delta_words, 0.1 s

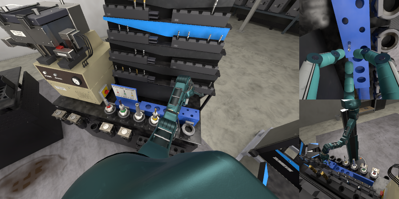R 239 616 462, 0 100 0, -83 0 -56, 21, tips 0 -19 153, 16 9 152, -16 9 152. Base. Head -35 52. Camera 835, 0 79 61, 100 0 0

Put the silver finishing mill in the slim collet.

R down 16 open 1t500500500i500500500m500500500 E501500
